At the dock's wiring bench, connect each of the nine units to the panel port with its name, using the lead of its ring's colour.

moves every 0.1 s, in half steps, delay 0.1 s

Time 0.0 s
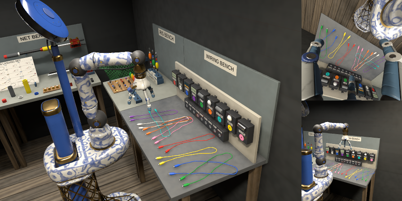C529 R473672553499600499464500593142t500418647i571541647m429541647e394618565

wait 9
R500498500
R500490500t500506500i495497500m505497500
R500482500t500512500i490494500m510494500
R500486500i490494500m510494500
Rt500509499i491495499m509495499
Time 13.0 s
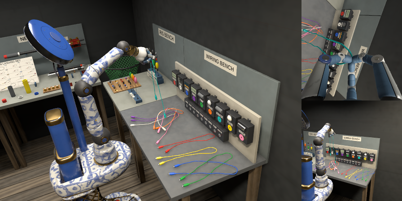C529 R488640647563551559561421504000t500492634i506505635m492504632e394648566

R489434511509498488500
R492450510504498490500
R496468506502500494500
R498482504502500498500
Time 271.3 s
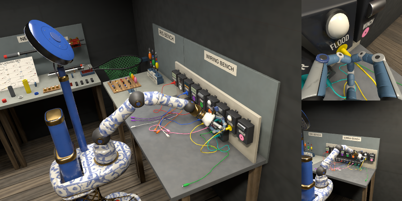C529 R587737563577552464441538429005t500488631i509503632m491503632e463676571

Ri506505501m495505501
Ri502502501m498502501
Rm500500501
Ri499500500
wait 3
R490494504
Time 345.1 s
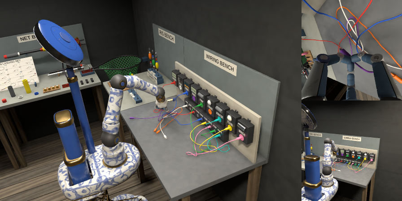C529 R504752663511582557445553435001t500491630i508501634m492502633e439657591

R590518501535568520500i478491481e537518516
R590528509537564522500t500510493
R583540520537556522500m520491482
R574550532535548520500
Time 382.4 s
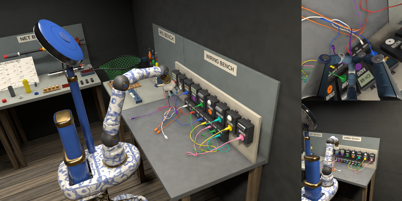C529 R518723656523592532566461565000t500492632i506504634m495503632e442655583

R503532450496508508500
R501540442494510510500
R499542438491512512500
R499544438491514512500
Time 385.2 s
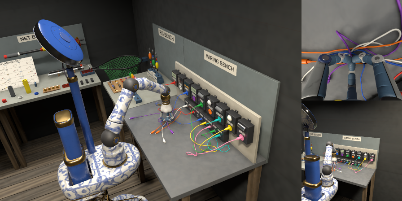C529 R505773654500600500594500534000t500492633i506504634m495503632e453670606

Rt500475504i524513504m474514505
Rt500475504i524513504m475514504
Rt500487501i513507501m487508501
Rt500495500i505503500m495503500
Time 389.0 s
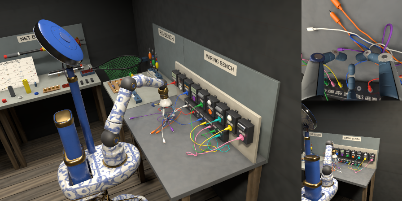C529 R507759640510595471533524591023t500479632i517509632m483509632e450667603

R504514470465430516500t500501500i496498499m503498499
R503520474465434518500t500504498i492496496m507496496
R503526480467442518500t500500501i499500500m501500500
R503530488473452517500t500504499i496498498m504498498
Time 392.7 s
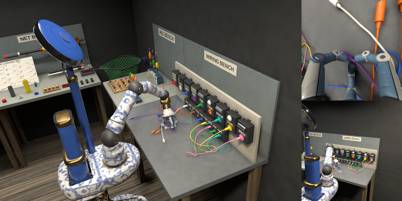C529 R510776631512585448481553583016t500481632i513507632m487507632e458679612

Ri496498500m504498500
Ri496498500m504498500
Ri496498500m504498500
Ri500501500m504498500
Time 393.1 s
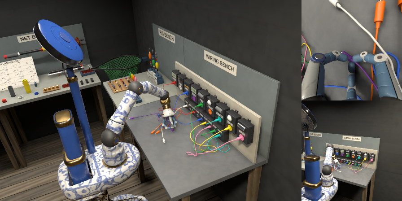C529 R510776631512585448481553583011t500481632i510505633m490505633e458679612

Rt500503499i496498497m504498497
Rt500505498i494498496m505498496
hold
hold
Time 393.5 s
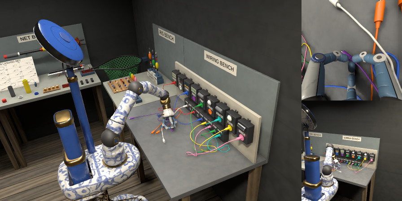C529 R510776631512585448481553583008t500483631i509504632m491504632e458679612

hold
R500488500
R500472500502498502500
R502444504506484504500t500501501i494498497m506498497
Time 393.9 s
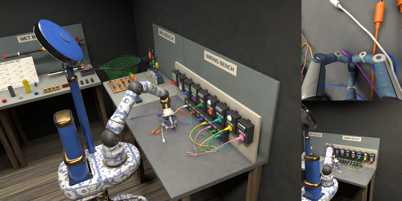C529 R510774631512585449480553583007t500486630i509504632m491504632e458678611

R503424512510468508500t500502500i493497496m507497496
R504422532513448511500
R509432551517430511500t500503499i492496495m509496495
R511448563516420507500t500504499i491496494m509496494
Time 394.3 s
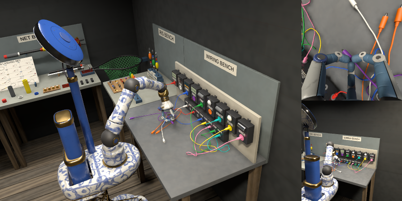C529 R511760637520590460454544577006t500486630i509503633m491503633e454670604

R515462569514418501500i490496493m510496493
R520478573510416497500t500503499i488496492m511496492
R526490571508416490500t500503499i487496492m512496492
R535508564505418484500t500503499i487496491m513496491
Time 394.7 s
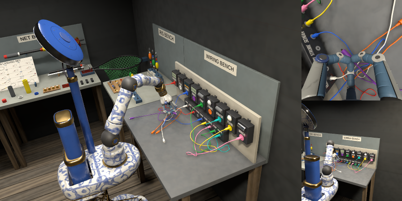C529 R517753654538592490414539532002t500490629i508501633m491501633e452665598

R545524556503420480500t500504498i486496490m514496490
R556540551499422476500i485495489m515495489
R560548543497430474500t500505498m516495489
R554548539497448478500t500505497i484494488m516494488
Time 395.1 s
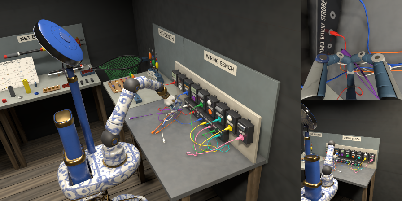C529 R528760667551585514417553482002t500491629i508501633m491501633e457668598

R548544532499468484500t500506497i483494487m517494487
R537532524t500507496i482493486m518493486
R525518515502496496500i481493485m519493485
R514508507t500508495i481492484m519492484
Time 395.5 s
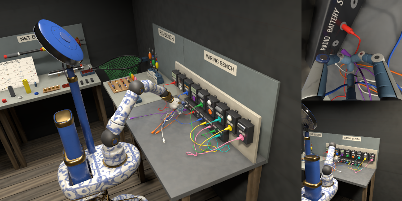C529 R536767672554581521425558470001t500491630i508501634m492501634e462674602

Ri480492483m520492483
R500500500t500509494i479491482m521492482
hold
hold
hold
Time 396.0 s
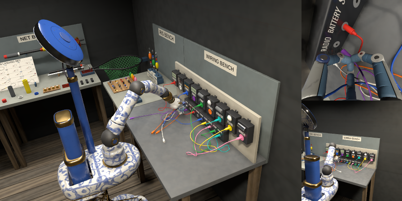C529 R536767673555581522425559470001t500491630i508501634m492501634e462674602

hold
hold
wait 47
R502500500
R506500502
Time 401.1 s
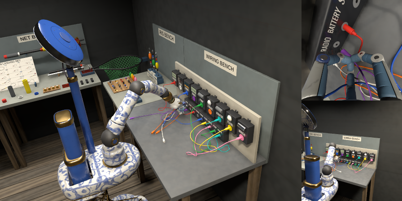C529 R537767673555581522425559470001t500491630i508501634m492501634e462674602

R510500504500502500500
R510500504
R508500504
R508500502
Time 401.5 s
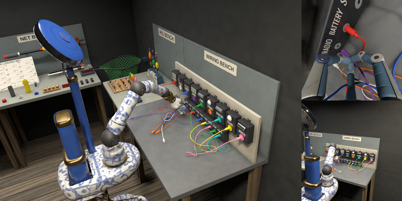C529 R539767674555581521425559471001t500491630i508501634m492501634e463676603

R508500502
R508500504
R508500504
R510500503
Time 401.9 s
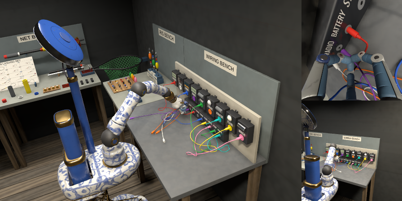C529 R540767674555581521425559471001t500491630i508501634m492501634e464677603

R510498503
R508498504
R508500504500500500500m521491482
R512500503
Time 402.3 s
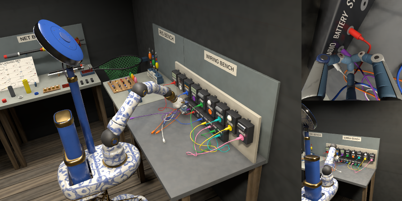C529 R542767675555581521424559471001t500492630i508501634m492501634e466678603

R514500503
R514500503
R516500505
R518498505
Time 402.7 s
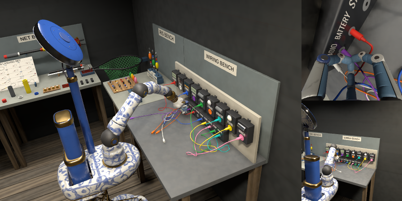C529 R543767675554581521424558471000t500493629i508503634m492503634e467679604

R520498505t500508495
R520502507i479490481
R518502507
R522502507i478489481m521489481
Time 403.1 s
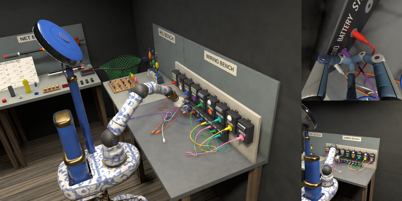C529 R544767676554581521424558471000t500494629i508504634m492504634e467680604

R524502509
R526504509
R502504500500500500500
hold
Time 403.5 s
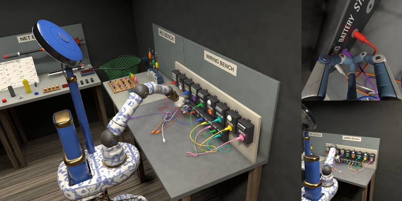C529 R544767676554581521424558471000t500495629i508505634m492505634e468681604

hold
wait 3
R502502500
R498502498
R496502498
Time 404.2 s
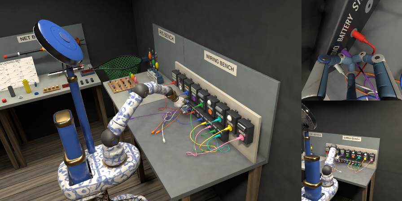C529 R544767676554581521424558471000t500493630i508503634m492503634e467680603

R494502496
R494502498t500509494m522490481
R494500498
hold
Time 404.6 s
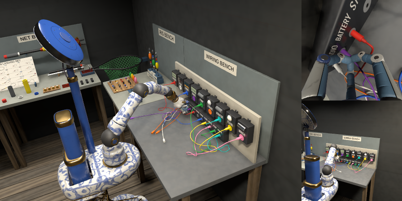C529 R543767675554581521424558471000t500492630i508501634m492501635e467679603

Rt500510493i478491480
hold
hold
hold
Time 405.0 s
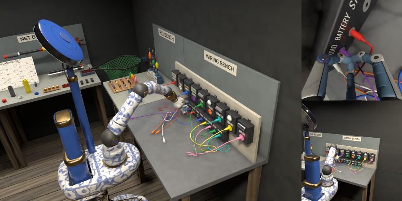C529 R543767675554581521424558471000t500492631i508501634m492501635e466679603

hold
Rm523491480
hold
hold
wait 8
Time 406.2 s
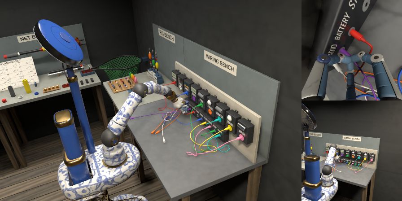C529 R543767675554581521424558471001t500492631i508501634m491500635e466679603

hold
hold
hold
hold
hold
Rt500511492
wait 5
Ri478490481m522491480
Rt500506494i484494486m516494485
Rt500497499i497502494m503502493
Rt500491501i507507498m494507497
Rt500491502i508508499m492508498
Ri510508500m492509500
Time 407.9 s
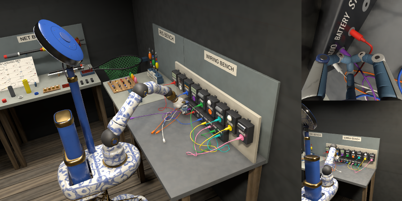C529 R543767675554581521424558471003t500489630i508503632m491502632e466679603

Ri505504501m496505501
Rt500498501i502501501m499502501
Rt500498501
Rt500498501i499499500
Rt500498501
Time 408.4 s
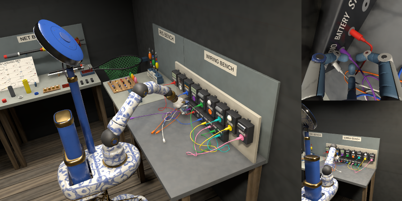C529 R542767675554581521424558471021t500482632i516509633m484510633e466679603

hold
R498498500
R492490498
R482478491500502500500t500501500
R463466476502508504500
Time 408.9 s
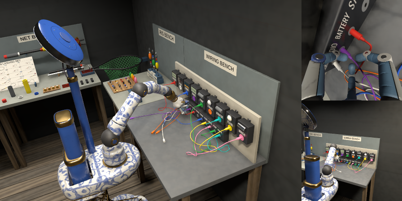C529 R541766675554581521424558471021t500481633i516509633m484509633e466678603

R444460459502516508500
R433466437503534516500
R432478420505552524500
R436486413505564526500
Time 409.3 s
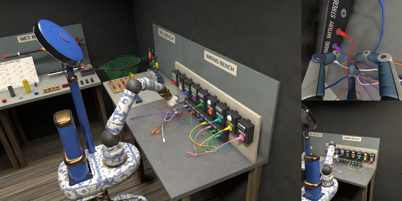C529 R527759662549586511414550492020t500482633i516509633m484509633e456666595

R440492413503570526500
R444496415499574524500
R448498413495576520500
R450498415493578514500
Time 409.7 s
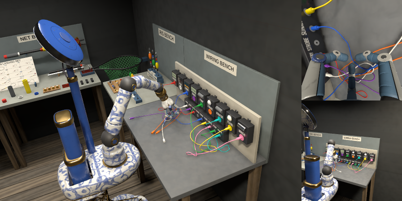C529 R516758645537592493414538533020t500482633i516509633m484509633e451662592

R450500415492580510500
R450502413488580505500
R450506411484576501500
R448508411482574497500
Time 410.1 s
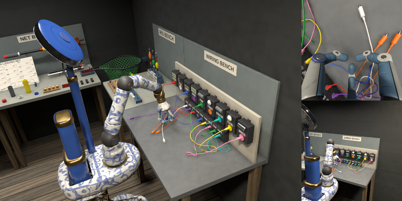C529 R504758624520592467448539577020t500482633i516509633m484509633e446659590

R449514409480570493500
R456528422480558493500
R465542438482546493500
R480542465488528495500
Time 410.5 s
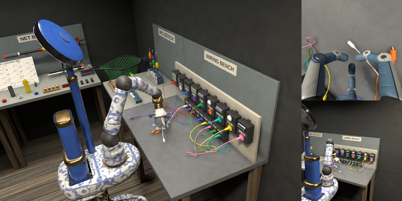C529 R494763607507586450487551585020t500482633i516509633m484509633e446659591

R493534486494512498500
R498520496
R500506500
hold
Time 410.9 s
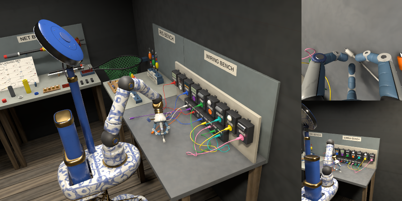C529 R493768605505585447492553584020t500482633i516509633m484509633e448661593

hold
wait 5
R504504496
R506508492
R509516488
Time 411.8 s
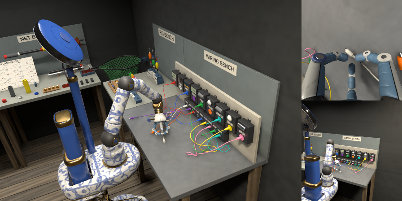C529 R494769604505585447492553584020t500482633i516509633m484509633e448661593

R509522488500498500500
R506524492
R504524494
R502522498
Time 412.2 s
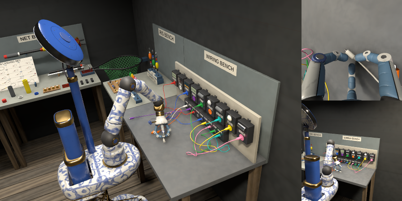C529 R495773602506585447491553584020t500482633i516509633m484509633e451663595

R500518500
R500510500
R500506500
hold
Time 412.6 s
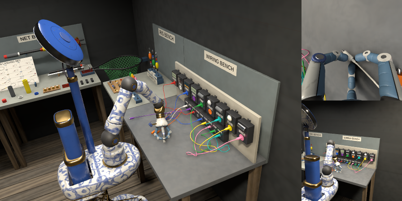C529 R495776602506585447491553584020t500482633i515509632m484509632e452664596

hold
R498500498t500501500
R498496496i500501501
R498498496t500501500
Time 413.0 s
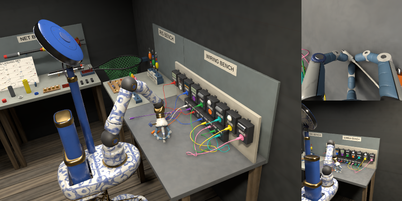C529 R495776602506585447491553584020t500482633i515509632m484509632e451664596

R498502498
hold
R500502500
Ri500501500
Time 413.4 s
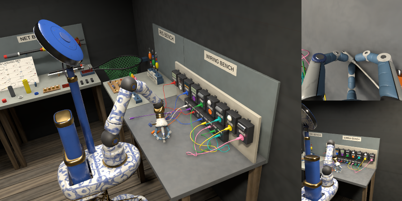C529 R495776602506585447491553584020t500482633i515509633m484509633e451664596

hold
Ri497499500m503499500
Ri496498500m504498500
Ri496498500m504498500
Ri496497500m504497500
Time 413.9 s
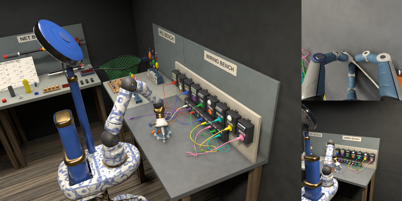C529 R495776602506585447491553584017t500482633i514508633m486508633e451664596

Ri496497500m504497500
Ri496498500m502499500
Ri495498500m500500499
Rt500502499i496498497m504498497
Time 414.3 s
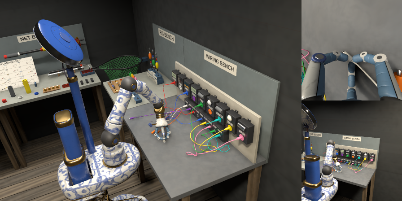C529 R495776602506585447491553584012t500482632i510505633m489506634e451664596

Rt500504498i495498496m506497496
hold
hold
Ri496498497m506498497
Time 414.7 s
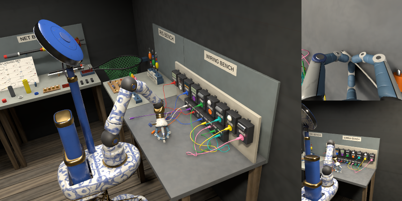C529 R495776602506585447491553584008t500485631i508504632m490505632e451664596

R500494500
R500482500
R500458508504496500500t500502500i494498496m507497496
R501432522508488502500t500503499i493497495
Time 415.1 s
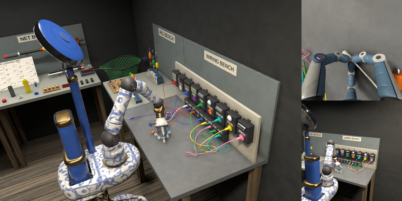C529 R495774602506585448490553584007t500486630i509503632m490504632e449662593

R504420544514476507500t500503499i492497495m508497495
R508422573520466509500t500503499i491497494m509496494
R509434595524456509500t500503499i490497494m509497494
R511448605528450507500t500503499i490497494m510497494
